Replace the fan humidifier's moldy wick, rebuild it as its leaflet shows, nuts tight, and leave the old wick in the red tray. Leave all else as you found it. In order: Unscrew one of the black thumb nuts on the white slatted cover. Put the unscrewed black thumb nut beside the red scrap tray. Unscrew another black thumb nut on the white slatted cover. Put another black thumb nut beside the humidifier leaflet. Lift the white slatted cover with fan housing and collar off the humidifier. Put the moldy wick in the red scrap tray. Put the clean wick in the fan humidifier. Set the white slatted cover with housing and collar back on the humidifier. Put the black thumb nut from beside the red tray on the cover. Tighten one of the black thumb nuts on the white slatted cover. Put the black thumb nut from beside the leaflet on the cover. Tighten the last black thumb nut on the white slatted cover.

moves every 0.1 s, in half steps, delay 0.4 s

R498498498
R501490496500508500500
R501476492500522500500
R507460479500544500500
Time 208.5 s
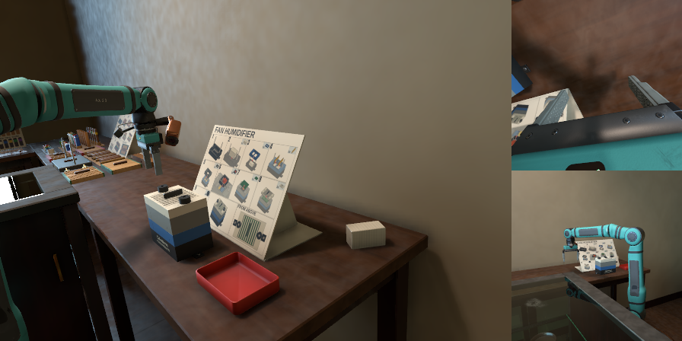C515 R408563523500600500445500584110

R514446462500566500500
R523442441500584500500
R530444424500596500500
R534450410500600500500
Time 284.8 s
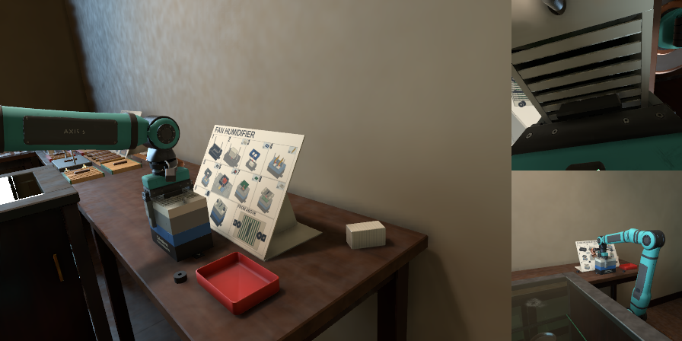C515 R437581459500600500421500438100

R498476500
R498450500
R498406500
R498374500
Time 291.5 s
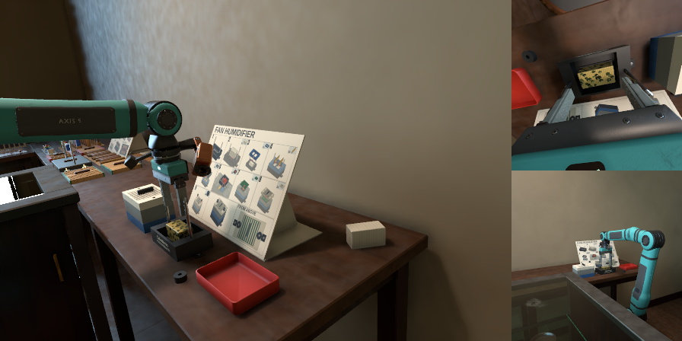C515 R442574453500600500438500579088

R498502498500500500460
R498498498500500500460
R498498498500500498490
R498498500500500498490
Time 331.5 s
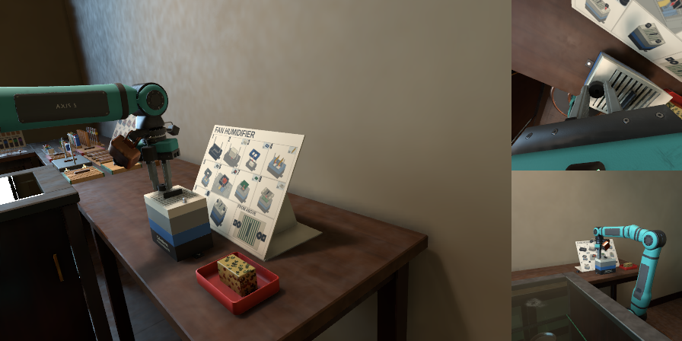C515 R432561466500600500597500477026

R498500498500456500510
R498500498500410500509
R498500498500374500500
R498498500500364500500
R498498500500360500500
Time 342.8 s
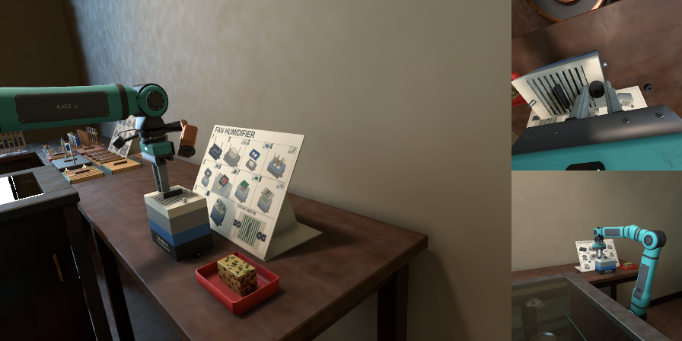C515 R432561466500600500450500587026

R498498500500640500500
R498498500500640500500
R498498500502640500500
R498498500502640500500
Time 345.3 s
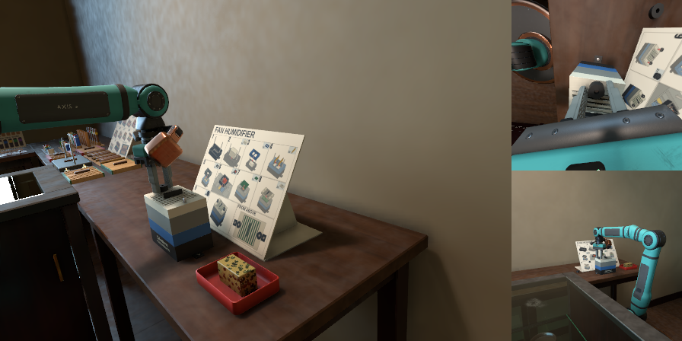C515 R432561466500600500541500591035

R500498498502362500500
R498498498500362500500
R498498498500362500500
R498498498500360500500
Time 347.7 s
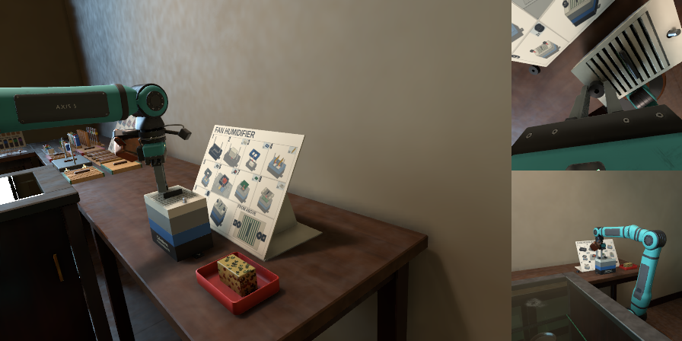C515 R432561466500600500513500401026

R498498498500640500500
R498498498500640500500
R498498498500640500500
R498498498500640500500
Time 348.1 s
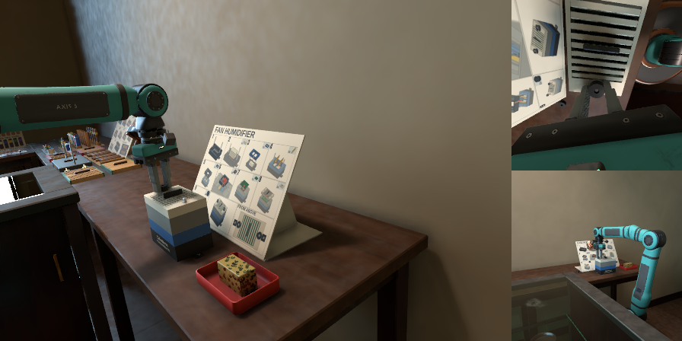C515 R432561466500600500446500416026

R498498498500640500500
R498498498500640500500
R498498498500640500500
R498498498500640500500
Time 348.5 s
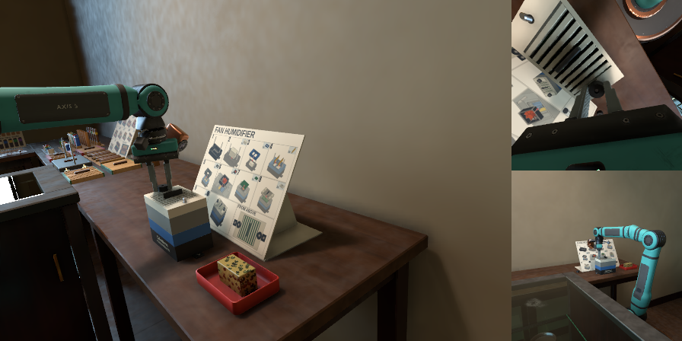C515 R432561466500600500400500492026

R498498500500640500500
R498498500500640500500
R498498500500640500500
R498498500500640500500
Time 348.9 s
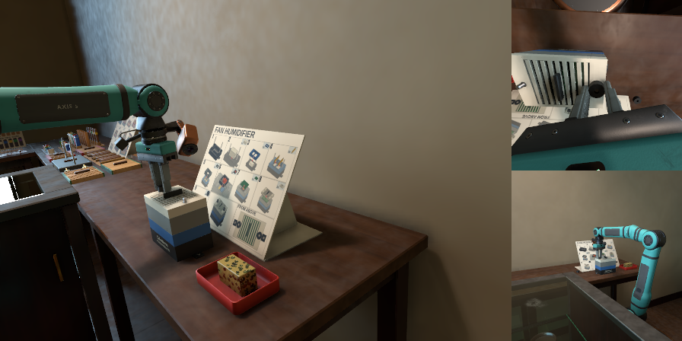C515 R432561466500600500426500568026

R498498500500640500500
R498498500500640500500
R498498500500640500500
R498498500500640500500
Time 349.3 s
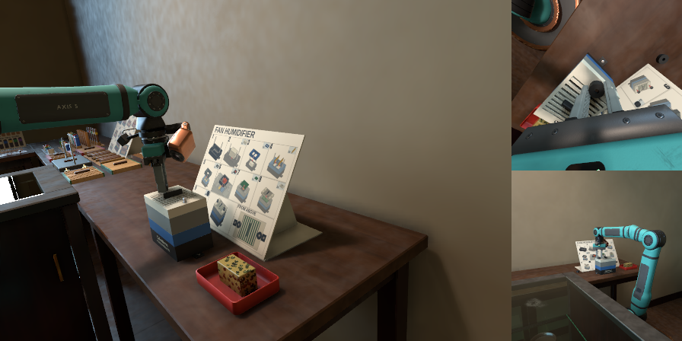C515 R432561466500600500489500599026

R498498500500640500500
R498498500500640500500
R498498500500632500500
R498498500500594500500
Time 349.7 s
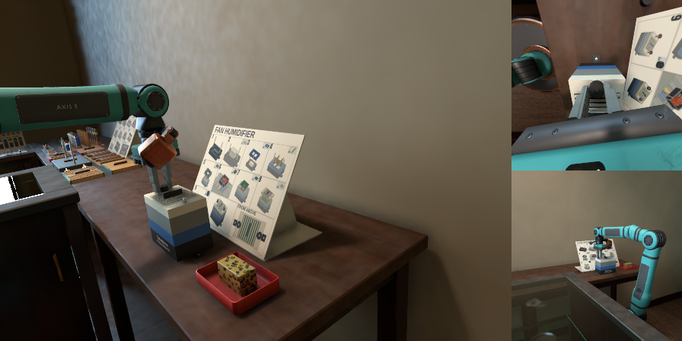C515 R432562466500600500565500576026

R498498500500550500500
hold
hold
hold
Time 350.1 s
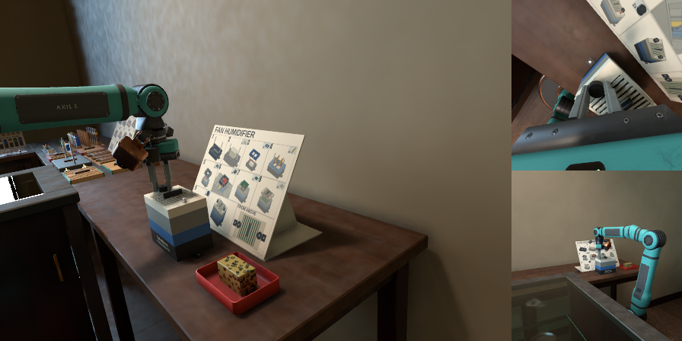C515 R432562466500600500600500495026

hold
R498498500500454500510
R498498500500410500509
R498498500500374500500
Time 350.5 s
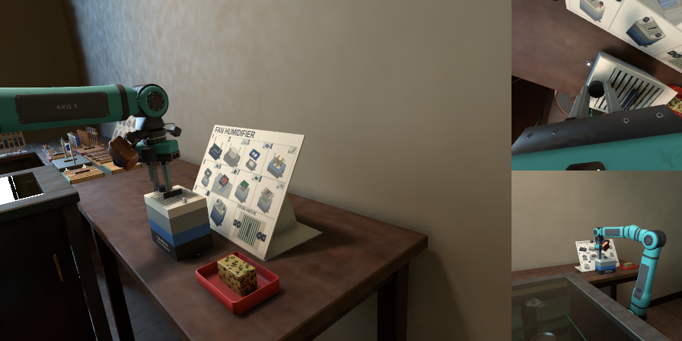C515 R432562466500600500596500473026

R498498500500364500500
R498498498500360500500
R498498498500360500500
R498498498500360500500
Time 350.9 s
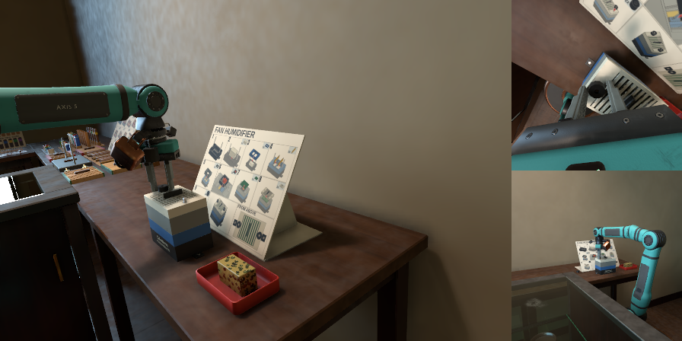C515 R432562466500600500600500493035

R498498500500360500500
R498498500500360498500
R498498500500360498500
R498498498502360500500
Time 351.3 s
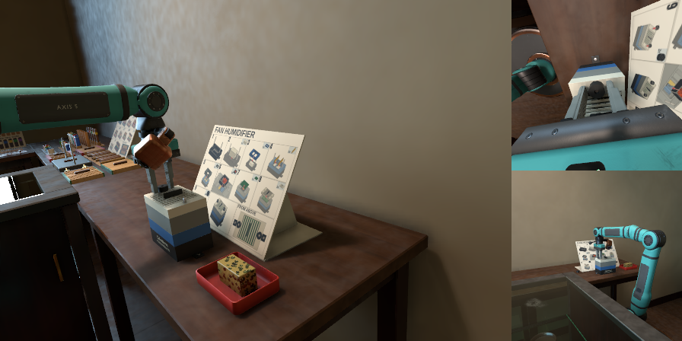C515 R432562466500600500567500575035

R498498498500360500500
R500498498500362500500
R498498498500362500500
R498498498502360500500
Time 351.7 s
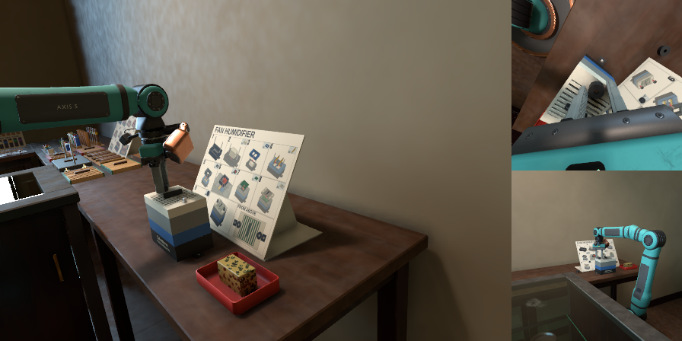C515 R432562466500600500491500600035

R498498498502360500500
R498498500502360500500
R498498500500360500500
R498498500500360500500
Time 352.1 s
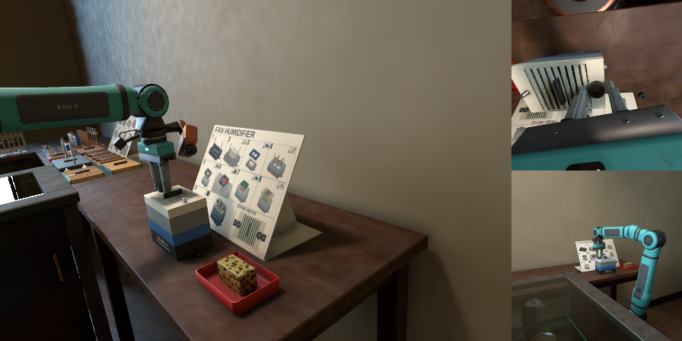C515 R432562466500600499422500562035

R498498498500360500500
R498498498500362500500
R500498498500362500500
R500498500500362500500
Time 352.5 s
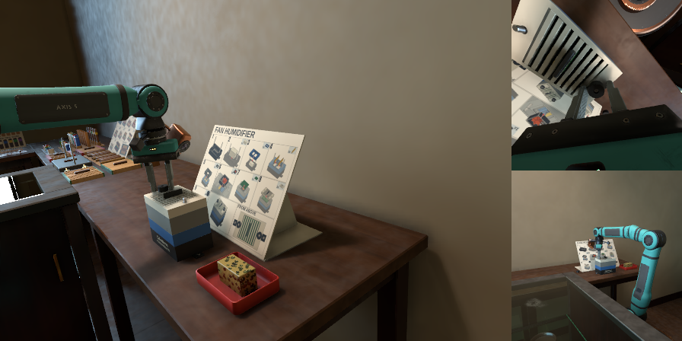C515 R432562466500600500401500485035

R500498500500360500500
R498498498500360502500
R498498498500368502500
R498498498500406500500
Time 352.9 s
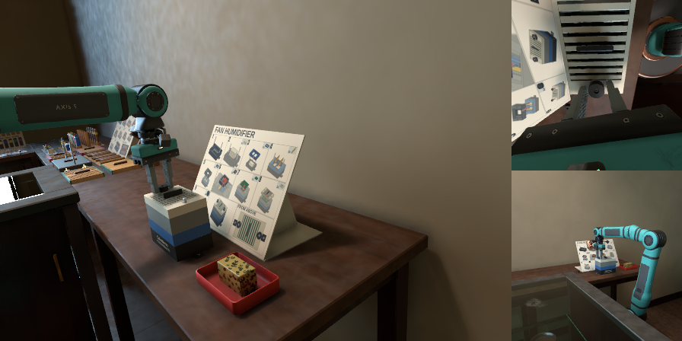C515 R432562466501600500435500424035

R498498500500450500465
R498498500500482500500
R498498500500502500500
R498498500500544500500
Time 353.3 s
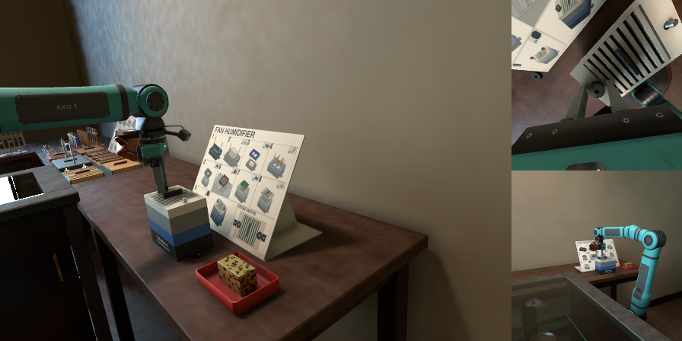C515 R432562466500600500519500402035

R498498500500588500500
R498498500500622500500
R498498500500636500500
R498498500500640500500
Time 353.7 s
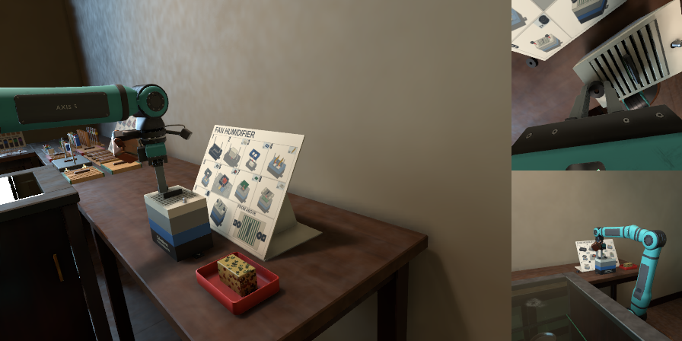C515 R432562466500600500531500405026

R498498500500640500500
R498498500500640500500
R498498500500640500500
R498498500500640500500
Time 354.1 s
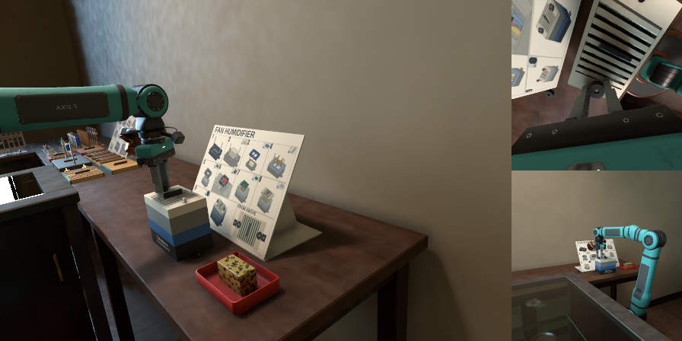C515 R432562466500600500464500407026

R498498500500640500500
R498498500500640500500
R498498500500640500500
R498498500500640500500
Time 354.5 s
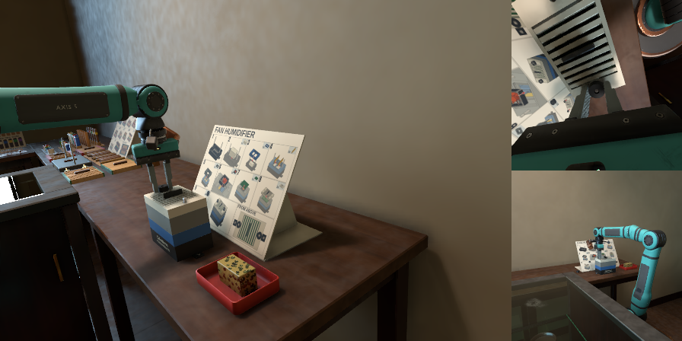C515 R432562466500600500411500454026

R498498500500640500500
R498498500500640500500
R498498500500640500500
R498498500500640500500
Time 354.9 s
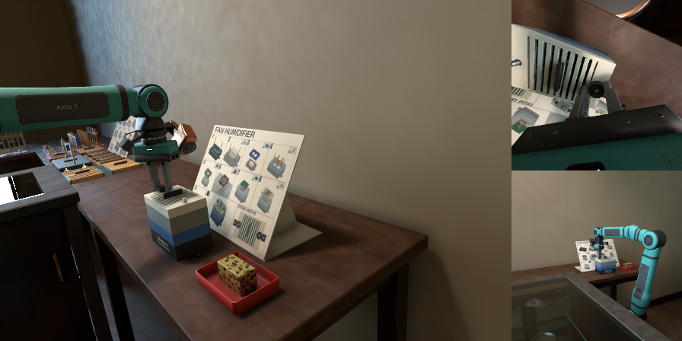C515 R432562466500600500409500542026

R498498500500640500500
R498498500500640500500
R498498500500640500500
R498498500500640500500
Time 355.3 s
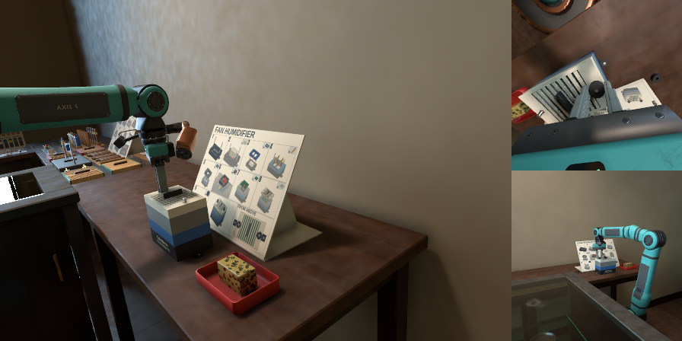C515 R432562466500600500469500595026

R498498500500640500500
R498498500500640500500
R498498500500640500500
R498498498500642500500
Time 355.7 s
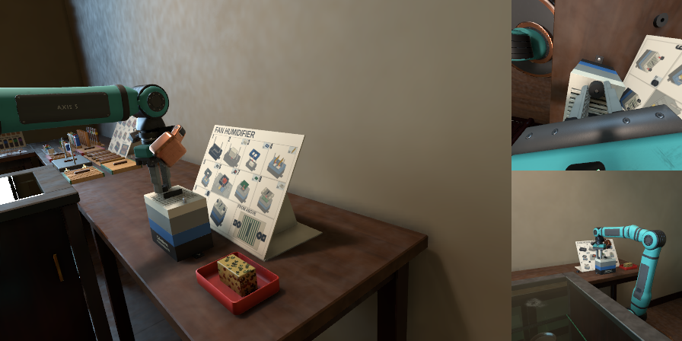C515 R432562466500600500548500588026

R498498498500636500500
R498498498500600500500
hold
hold
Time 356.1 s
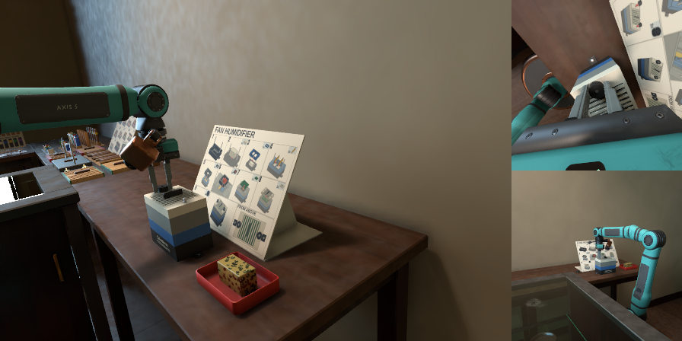C515 R432562466500600500596500527027

hold
hold
R498498498500504500516
hold
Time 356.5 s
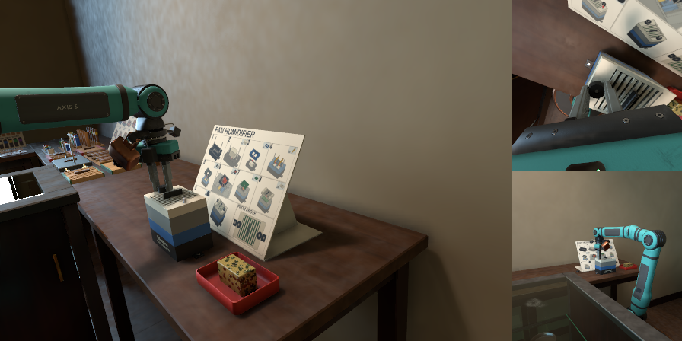C515 R432562466500600500597500476027

hold
R498498500
hold
hold
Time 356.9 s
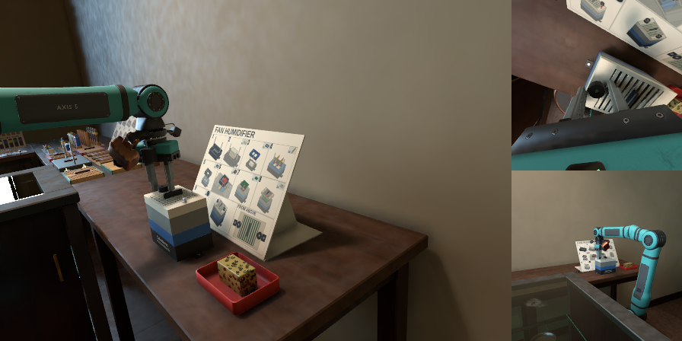C515 R432562466500600500597500474042

R498478498
R498454500500494500500
R500426502500468500500
R499410508500438500500
R498410516500414500500
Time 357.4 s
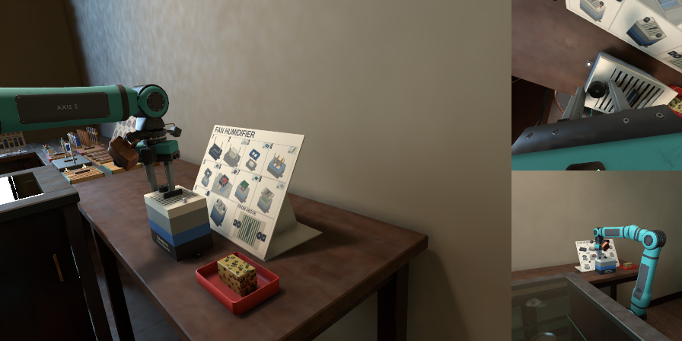C515 R432562466500600500596500473042

R496422524500402500500
R495440532500396500500
R493454535500396500500
R490466537500396500500
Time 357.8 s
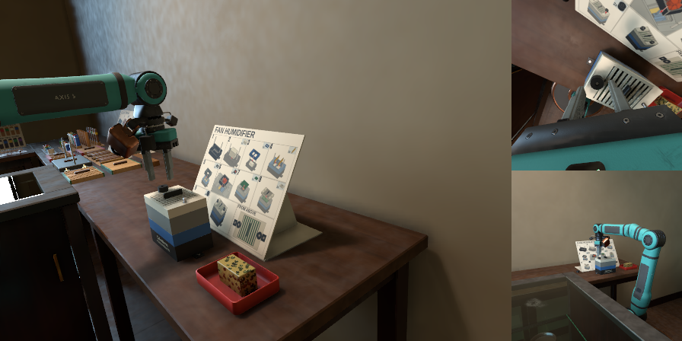C515 R432552466500600500599500488042

R490476541500396500500
R489486543500396500500
R489492545502396500500
R487498545502396500500
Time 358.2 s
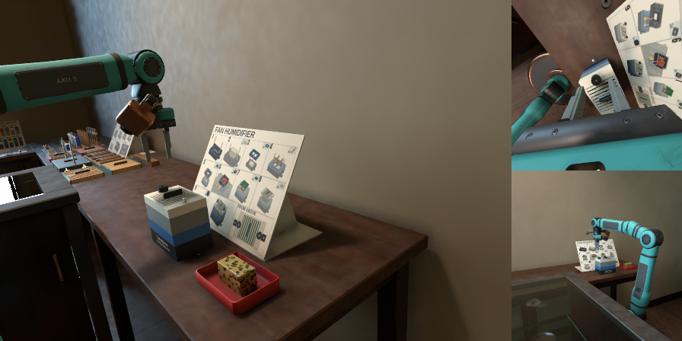C515 R431541471500600500589500545042

R487504547502396500500
R488514549500396500500
R488518549500396500500
R488524549500396500500
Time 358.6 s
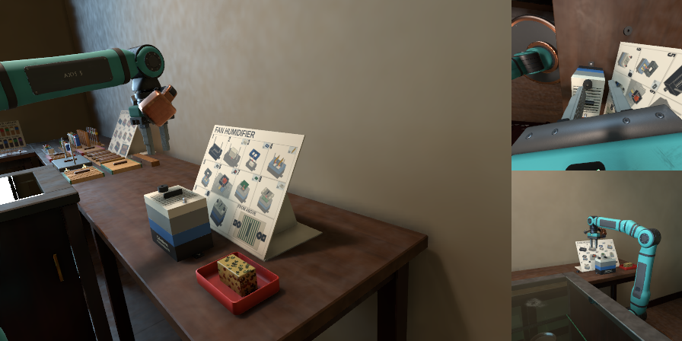C515 R429538478500600499548500588042

R490528551502396500500
R492534551502396500500
R494538550502396500500
R496544550502396500500
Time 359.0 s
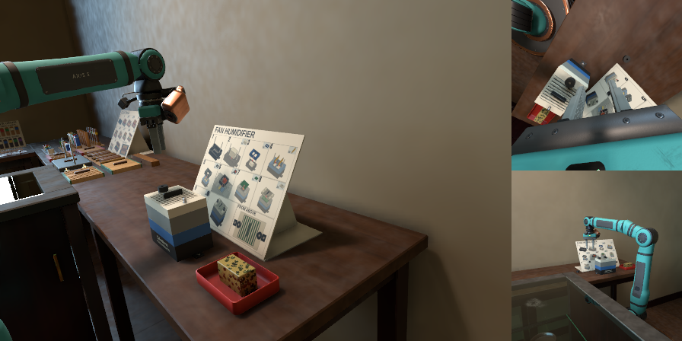C515 R428540487500600499488501599042

R498550550500396500500
R501554549500396500500
R505558547502396500500
R507566546502396500500
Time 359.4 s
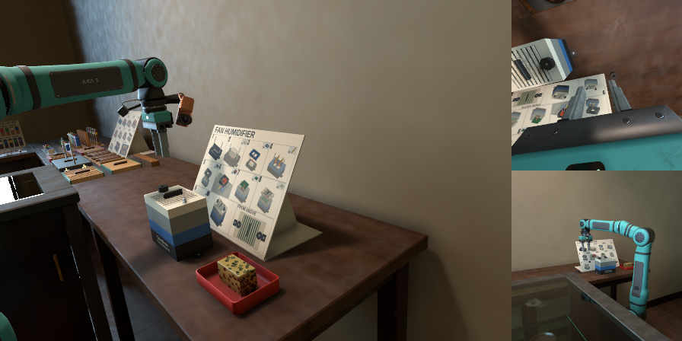C515 R426545496500600500433500575042

R509572544502396500500
R512582540500396500500
R515588537500396500500
R516596531500400500500
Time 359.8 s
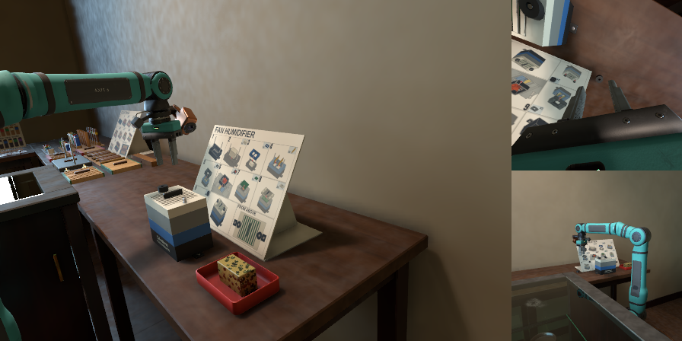C515 R427555504500600499403500523042

R514598524502408500500
R510586514502430500500
R507566505502452500500
R502538500500476500500
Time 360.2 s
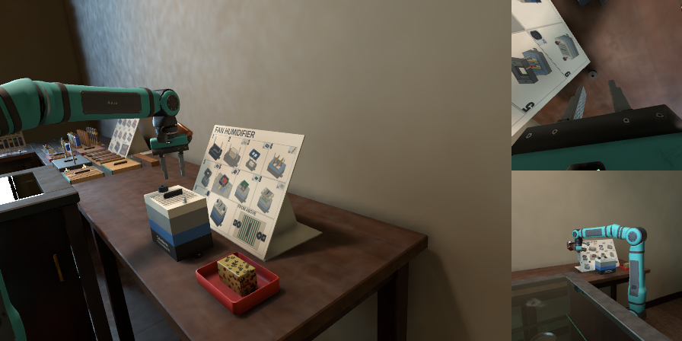C515 R428568512500600500407500463042

hold
hold
hold
hold
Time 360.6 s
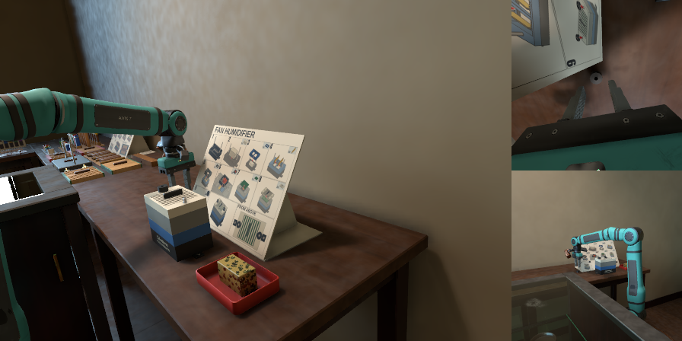C515 R431583515500600500433500426042

hold
R501496496
hold
hold
R501498496
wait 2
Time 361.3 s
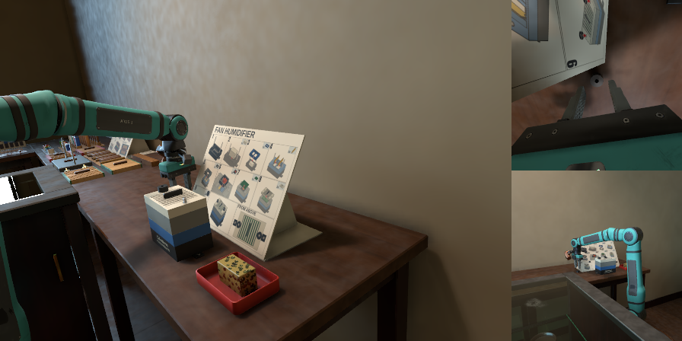C515 R431586515500600500436500423042

hold
R498516498
R498536498
R498550498
R500548498
R500534498
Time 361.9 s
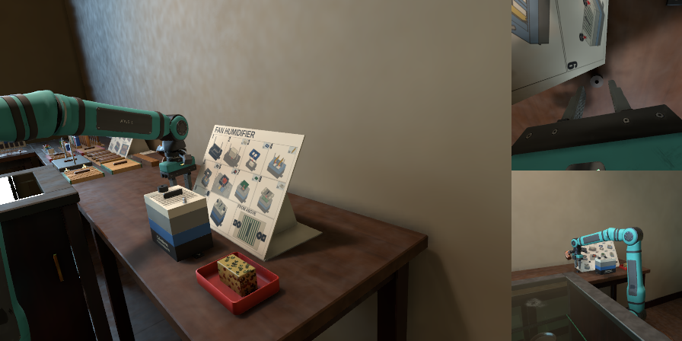C515 R431586515500600500436500423042

R500516498
hold
hold
R498498498500500500460
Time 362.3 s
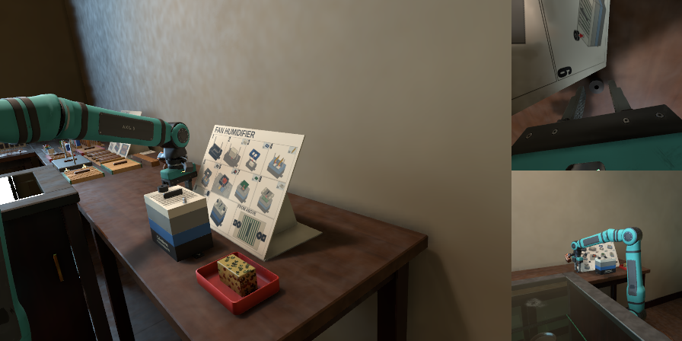C515 R431592515500600500436500423042

R498498498500500500460
R500498498500500500470
hold
hold
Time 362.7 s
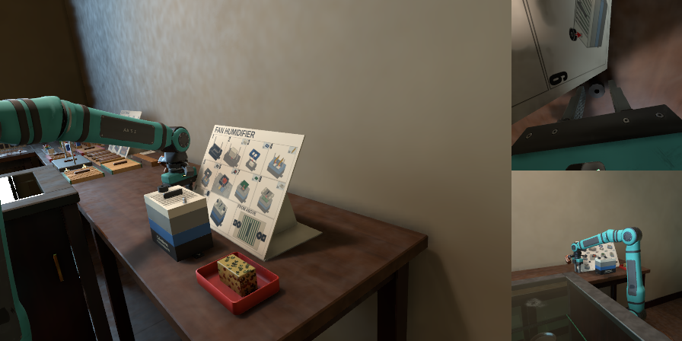C515 R431595515500600500436500423042

hold
R498476498
R499452496500498500500
R500416490502486500500
R503388480502474500500
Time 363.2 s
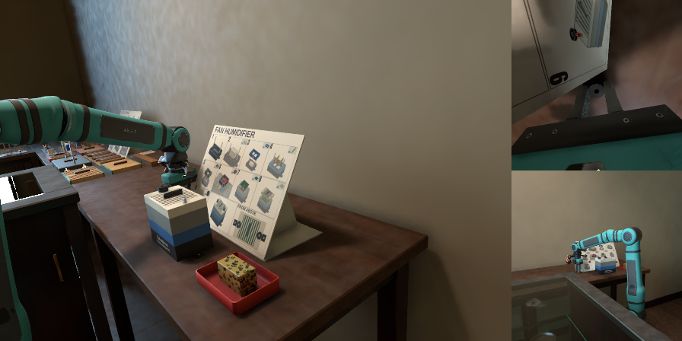C515 R431595515500600500436500423026

R509374453500456500500
R515374425500444500500
R522386398498438500500
R524398380498440500500
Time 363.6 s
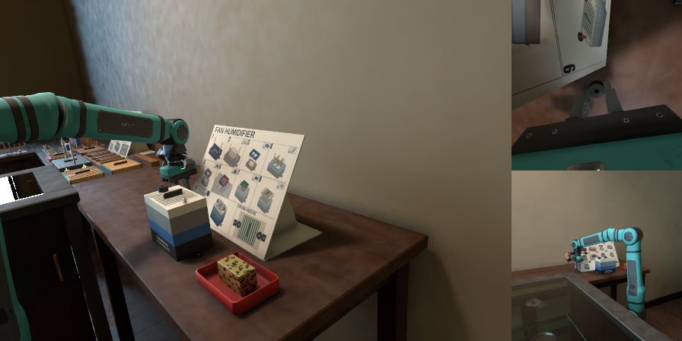C515 R431589515500600500438500422026

R526412370498446500500
R529422363498452500500
R532432359498460500500
R534440356498466500500
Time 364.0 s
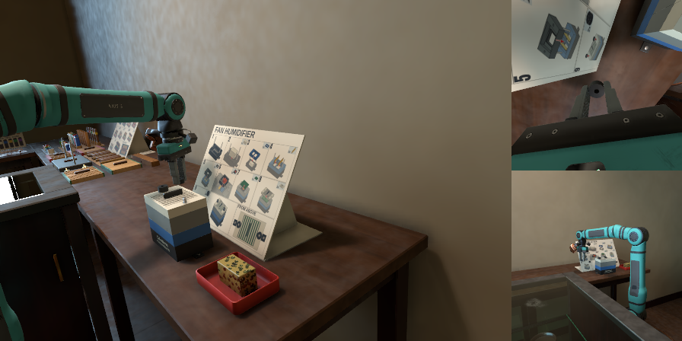C515 R434567502500600501467501406026

R537450352498476500500
R539462350498486500500
R541476349
R545492353
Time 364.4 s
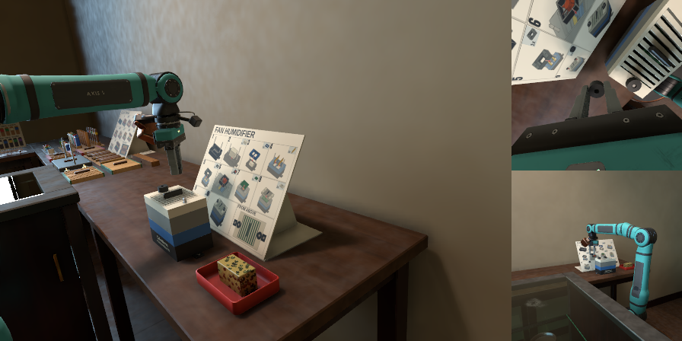C515 R438555483500600501492501400026

R541518375
R535540402
R523552441
R513552470
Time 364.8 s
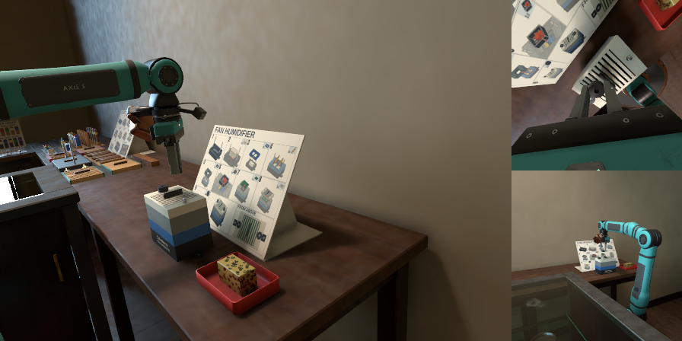C515 R446548455500600501503501400026

R504534488
hold
R498504500
hold
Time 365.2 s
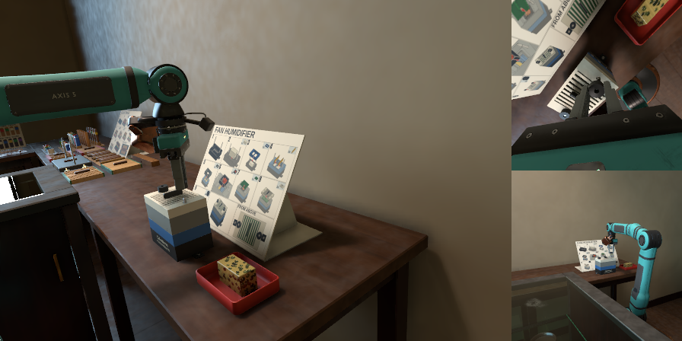C515 R452554440500600501503501400026

hold
hold
hold
hold
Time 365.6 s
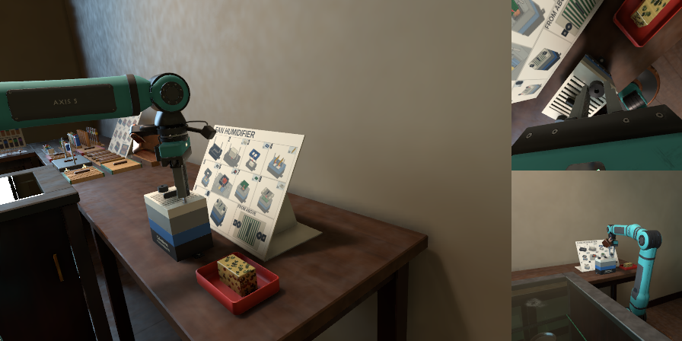C515 R452557440500600500503500400026

R496498499
hold
hold
R498498500
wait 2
R498506500
R498512500
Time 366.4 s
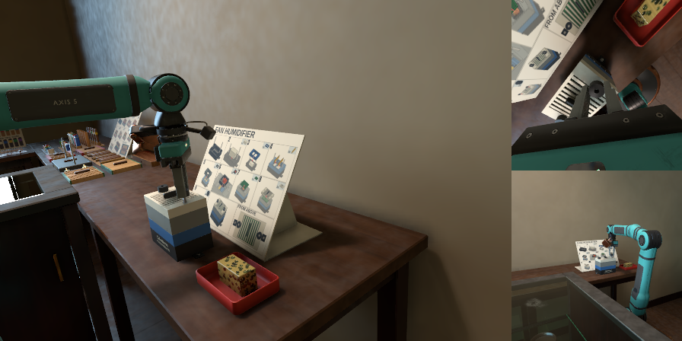C515 R452557440500600500503500400026

R500518500
R500516500
R500512500
R498504500
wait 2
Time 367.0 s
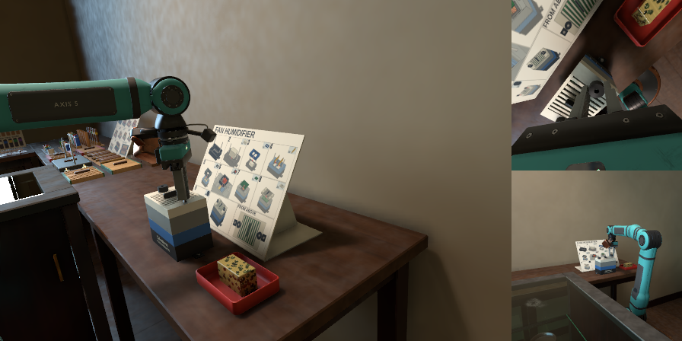C515 R452559440500600500503500400026

R498502500500546500500
R498502500500590500500
R498502500500626500500
R498502500500638500500
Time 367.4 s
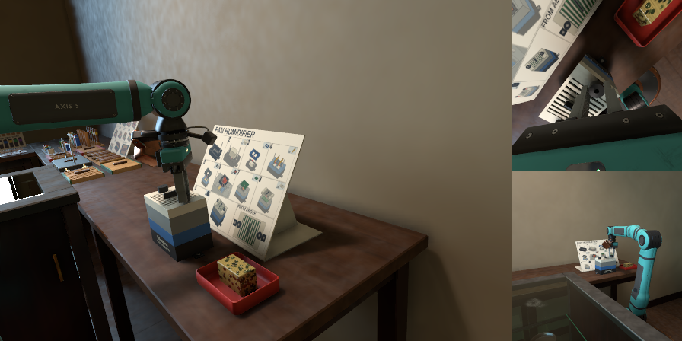C515 R452560440500600500503500400026

R498502500500640500500
R498502500500642500500
R498502500500642500500
R498502500500642500500
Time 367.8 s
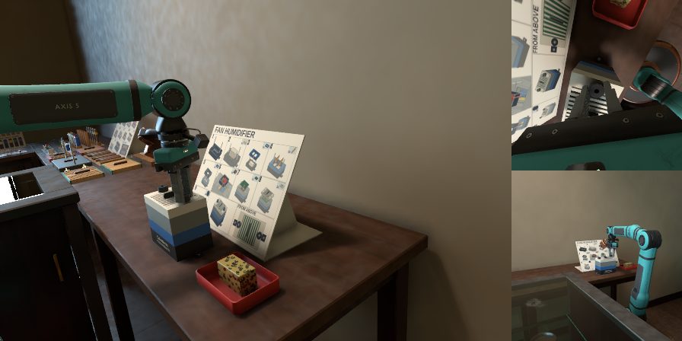C515 R452560440500600500455500411026

R498502500500640500500
R498502500500640500500
R498502500500640500500
R498502500500642500500
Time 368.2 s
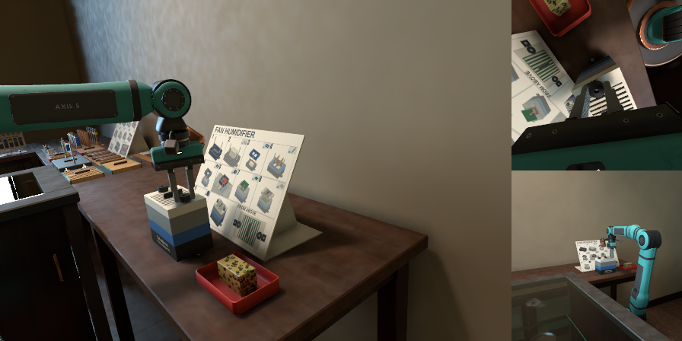C515 R452560440500600500407500463026

R498502500500642500500
R498502500500642500500
R498502500500642500500
R498502500500642500500
